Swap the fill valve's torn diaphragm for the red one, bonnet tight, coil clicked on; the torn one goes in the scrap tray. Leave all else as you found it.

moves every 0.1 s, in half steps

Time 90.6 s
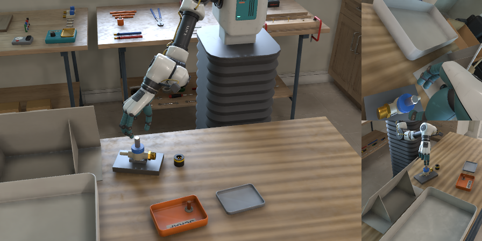C533 R467699545496600498424496435050t515515624i524579625m506579625r490540566l479539559e493688632

R548484507499422521500
R553498508498418523500
R553504508498418523500
R553504508498418523500
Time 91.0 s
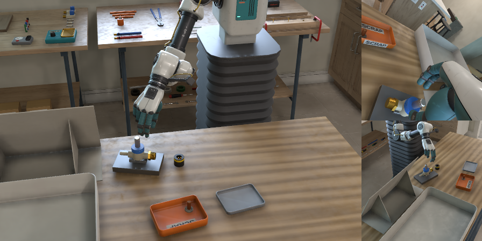C533 R476699545483598492469488406049t515515624i524579625m506579625r490540566l479539560e489692641

R551504506498418523500
R551504506498418523500
R551506506498416523500
R553506508497418524500
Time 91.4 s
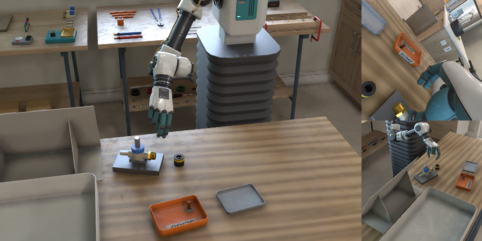C533 R485700546475595480525486404049t515515624i524579625m506579625r490540566l479539560e484693648

R550506508497418524500
R550504508498418523500
R548504507499416521500
R546512507499422521500
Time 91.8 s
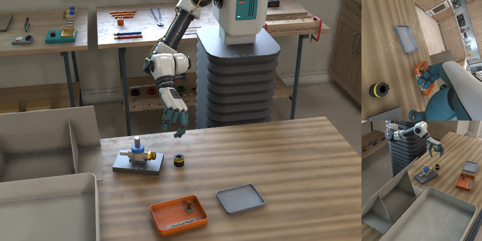C533 R494701546475590465573493432049t515515624i524579625m506579625r490540566l479539560e478691650

R541524505498430520500
R531546504499446516500
R519570504499468507500
R509580502500486503500
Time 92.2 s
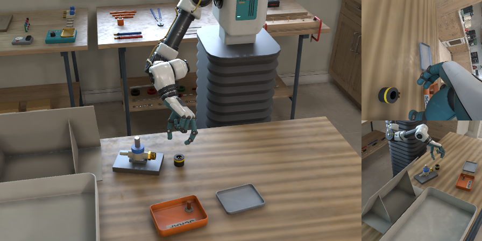C533 R499712547480588457590500457049t515515624i524579625m506579625r490540566l479539560e480692650

R503570503
R503542503
R503518503500500500500
hold
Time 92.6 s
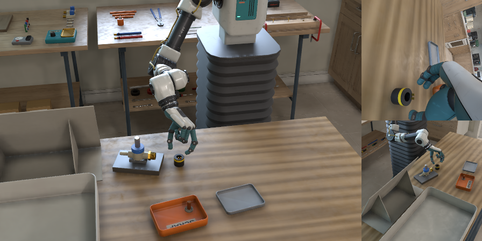C533 R500719547480588457591500458049t515515624i524579625m506579625r490540566l479539560e483695652

R501496501
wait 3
R501506501t501504500i500499500m500498500
R501520501t501511499i499495500m500495499r500500498l500500498
R501536501t501505500i500497500m500498500r499500500l501500500
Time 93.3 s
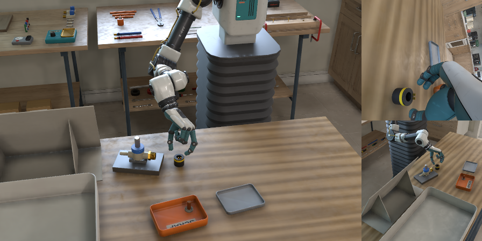C533 R499721547480588457591500458043t515519624i524577625m506577625r490540565l478539559e483695652

R501546501t500497500i500500501r500500501
R501542501i500502500l500500501
R501532501m500501500
hold
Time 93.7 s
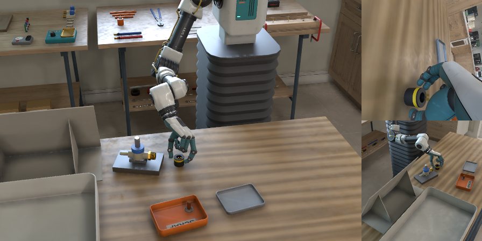C533 R499730547480588457591500458045t515517624i523577625m506577625r490540566l479539560e486697653

R503504503
hold
hold
Rt500505500i500496500m500495500
hold
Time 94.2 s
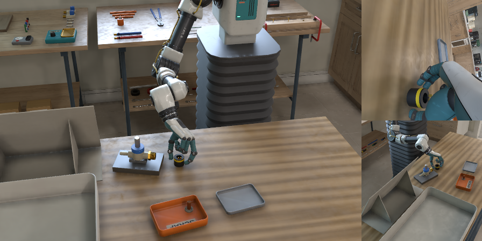C533 R500730547480588457591500458044t515517624i523576625m506576625r490540566l478539560e486697654

Rt500505500i500496500m500495500
Rt500504500i500496500m500495500
Rt500504500i500496500m500495500
Rt500504500i500496500m500495500
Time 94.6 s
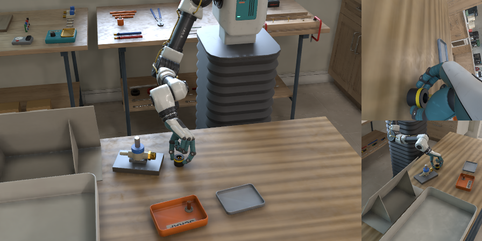C533 R500730547480588457591500458033t515523624i523571625m506570625r490540566l478539560e486697654

Rt500499500i500496500m500501500
Ri500496500m500501500
Rt500509498i500498499m500495498
Rt502526493i499491498m500487496r500500497l501500498
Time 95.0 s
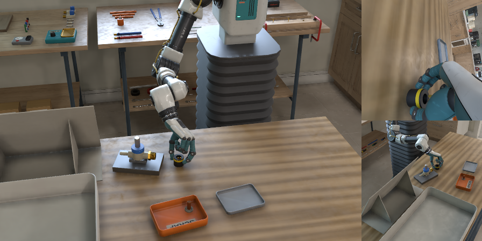C533 R500730547480588457591500458031t515522624i524568625m506569625r490540566l478539560e486697654

Rt503529491i499489497m499487495
Rt503529490i498487496m499485494r500500497l501500497
R501488501t503530490i498486496m499484494r500500497
R503472500r500500497l501500497
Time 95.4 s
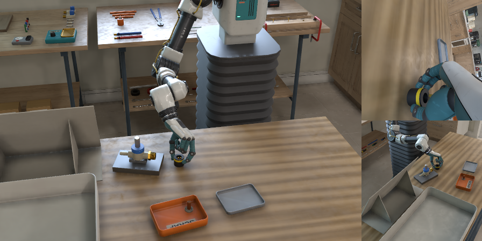C533 R499730547480588457591500458028t516525624i523568625m506568625r490540562l479539557e486697654

R503442500t502530489r500500497
R503414500r500500497l500500498
R501388501t503532488i498485495m500483493r500501497l500500498
R499374501t503536485i498483494m500481492l500501498
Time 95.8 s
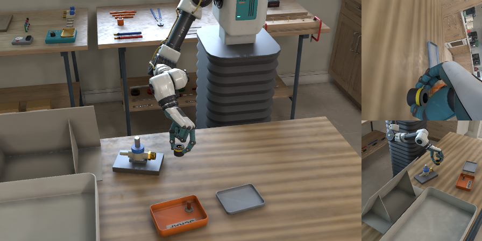C533 R500716547480588457591500458028t516526624i523568625m506568625r490540559l479539554e482694651

R485378502500502500500t504539482i498480493m500479491
R462400500500508500500t504541481m499478490r499501499l500501499
R431438499500514500500i497480493r499501499l500501499
R399472497500520500500
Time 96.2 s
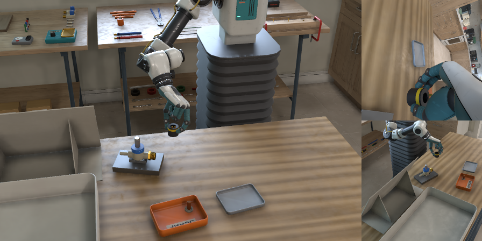C533 R493697546478588458589500454027t516526624i524567625m506568625r490541557l479541552e471684648

R382496498500522500500
R382504498500524500500r500501499l500501499
R401504498500520500500
R429502497500514500500
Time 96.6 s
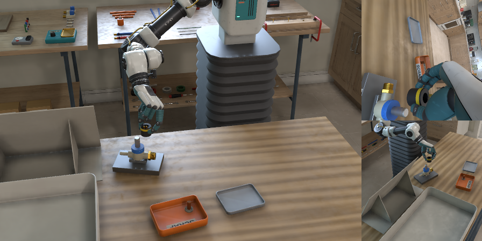C533 R470698546472588462581500442027t516526624i524567625m506568625r490542556l478542551e457672654

R460500499500508500500
R483498501
R497498503499502501500
hold
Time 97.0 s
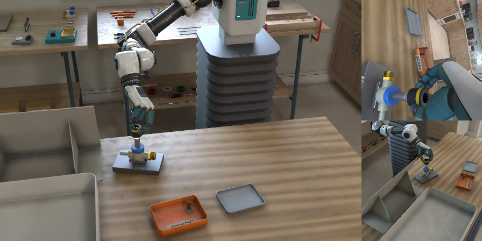C533 R465698545471588463579500439027t516526624i524567625m506568625r490542556l478542551e454669655

hold
hold
R503500500501500499500
R504504501504500498500
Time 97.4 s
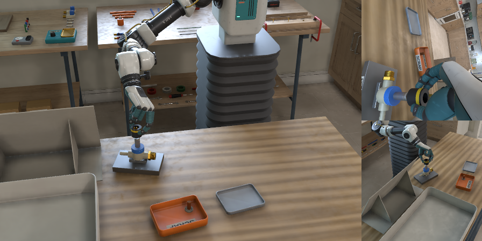C533 R465699545471588463579500438027t516526624i524567625m506568625r490542556l478542551e455669655

R503508503
R503508503504500498500
R502508504503500500500
R503508503
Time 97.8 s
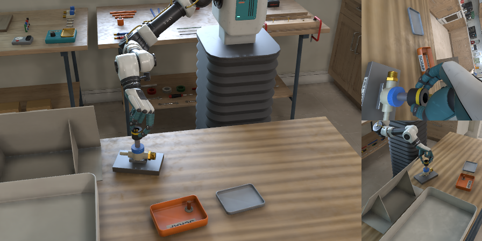C533 R465701546472589465579501438027t516526624i524567625m506568625r490542556l478542551e456671654

R503508503
R503510500
R501510501
R503510503
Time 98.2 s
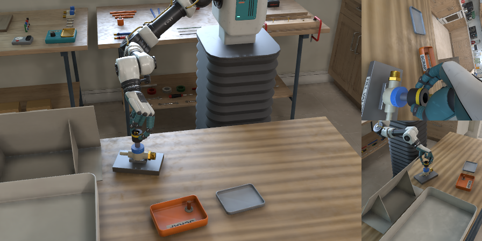C533 R465704546472589465579501438027t516526624i524567625m506568625r490542556l478542551e457672654

R503508503
R503508503
R501508501
R503510503
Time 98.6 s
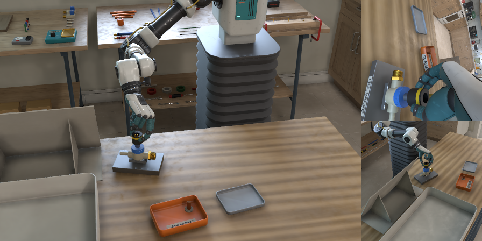C533 R465706546472589465579501438027t515526624i524567625m506568625r490542556l478542551e458673654

R504510501
R504508501
R504508501
R503508503
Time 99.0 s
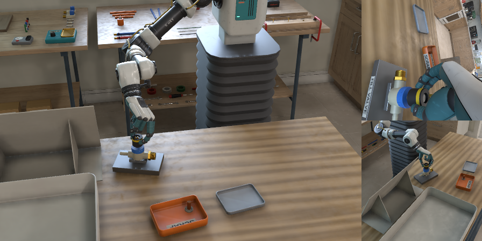C533 R465709546472589465579501438027t515526624i524567625m506568625r490542556l478542551e459675654

R503508503
R503508503
R504508501
R504510501
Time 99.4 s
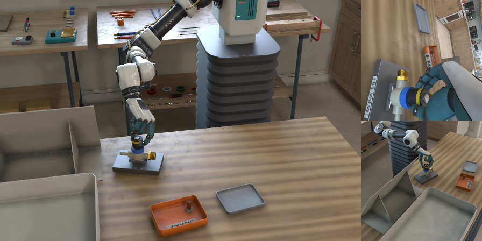C533 R465710546471589465579501438027t515526624i523567625m506568625r490542556l478542551e459676655

R503512503
R501516501
R501520501
R501524501
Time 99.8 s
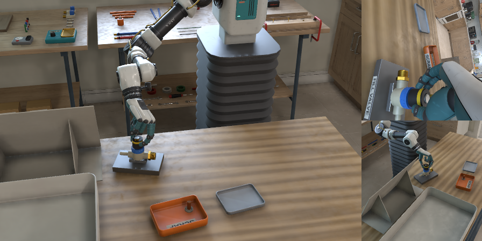C533 R465711546471589464579500438027t513525624i523566625m506568625r490542556l478542551e460676655

R501528501
R501530501
R501498499503500500500
hold
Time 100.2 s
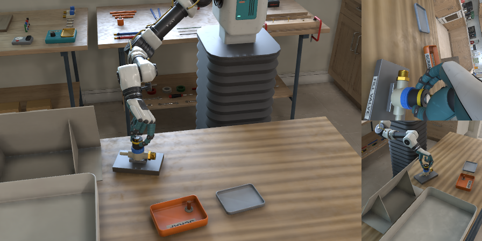C533 R465711546471589464579501438027t513525624i523566624m505568625r490542556l478542551e460677655

hold
hold
hold
hold
R501498501503500500500
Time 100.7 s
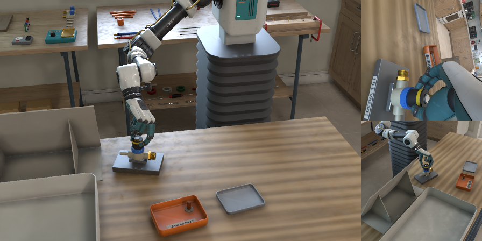C533 R465711546471589464579501438027t514525624i523566624m506567625r490542556l478542551e460676655

R501494501
R501492501
hold
R503494503
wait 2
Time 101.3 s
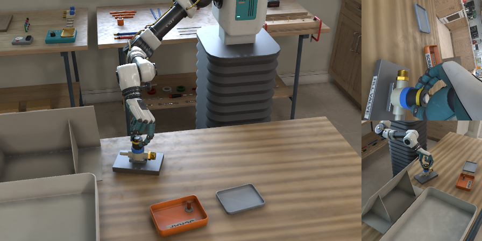C533 R465710546471589466579501438027t514525624i524566625m506568625r490542556l478542551e460676654

R503492503
R503490503t504542480m500480491r500501500
hold
hold
R503496503
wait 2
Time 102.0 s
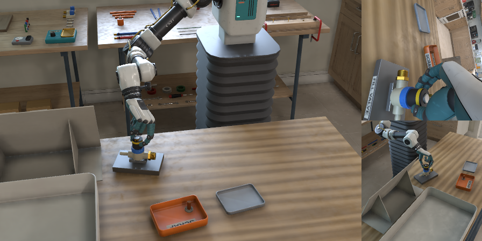C533 R465710546471589465579501438027t514525624i524566625m508568625r490543556l478542551e460676654

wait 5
Rt502531489i498487496m498485494
Rt500509498i499496499m499495499
Rt500499500i500501500m501501500
R501496501t500497500i500503500m501503500
Rt500495500i500505500m501505500
Rt501484499i500517500m500517500r500500503l500499501
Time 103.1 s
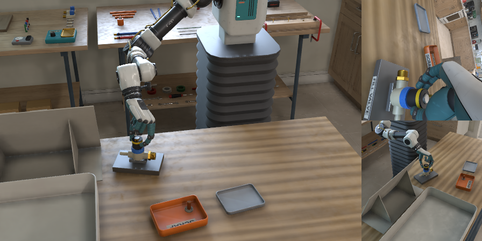C533 R465710546471589465579501438035t514521624i524570625m508571625r490543556l478542551e460676654

Rt501487500i500513501m499512500r500499504l501498505
Rt500493500i500508500r500498507l500498504
Rt500500501m499500500r500499504l501499506
Rt500502500r500500503
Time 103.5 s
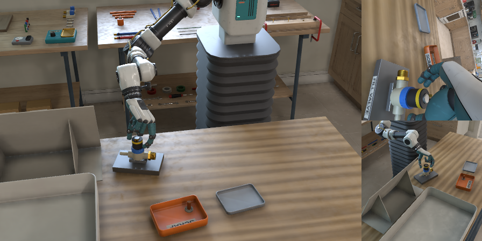C533 R465710546471589466579501438059t515509624i524583625m507583625r490541563l478539556e460676654

R501494501r500500502l501500503
R503480503r500500502
R503460503
R504436501r500499501l500500501
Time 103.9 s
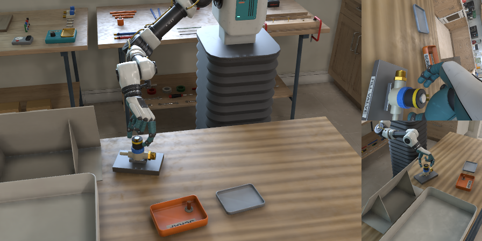C533 R465707546471589466579501438057t515511624i524583625m506583625r490541565l479539559e459674654

R503420503
R506406508r500499501
R509402517
R511404524
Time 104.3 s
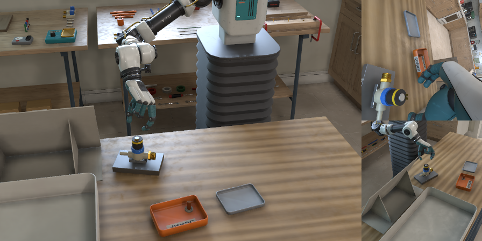C533 R466691547471589465579502438057t515511624i524583625m506583625r490540566l479539560e452665654

R512416528
R511434524
R511456515
R507478507
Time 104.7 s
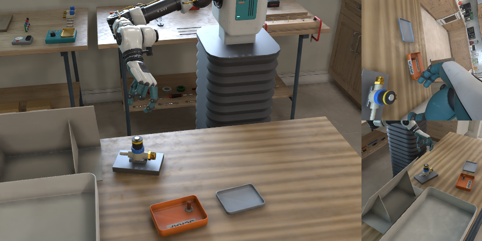C533 R467679551471589465579502438057t515511624i524583625m506583625r490540566l479539560e445649657

hold
hold
hold
R501496501
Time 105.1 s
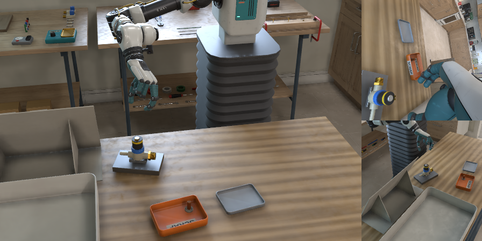C533 R468678551471589466579501438057t515511624i524583625m506583625r490540566l479539560e444647658

hold
hold
hold
hold
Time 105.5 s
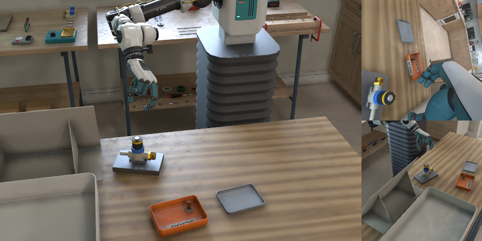C533 R468678551471589466579501438057t515511624i524583625m506583625r490540566l479539560e444647658

hold
hold
hold
hold
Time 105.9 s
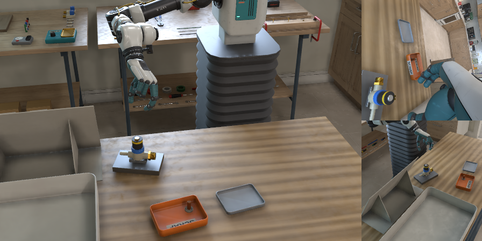C533 R468678551471589466579501438057t515511624i524583625m506583625r490540566l479539560e444647658

done
